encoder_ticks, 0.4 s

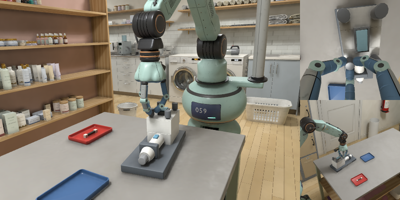R joints 5 29 91 1 51 -68, 519 -46 933, 0 0 -100, 46 89 0, 14, tips 0 -16 146, 13 7 145, -13 7 145. Torso joints 256. Base. Camera 1119 284 1145, -84 -47 -26, -48 88 -3
2103,2376,3088,2056,2628,1275,14,0,-16,146,13,7,145,-13,7,145,256,0,0,2048

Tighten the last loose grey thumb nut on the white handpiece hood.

2104,2373,3092,2061,2625,1894,0,0,-4,140,1,1,138,-1,1,138,256,0,0,2048
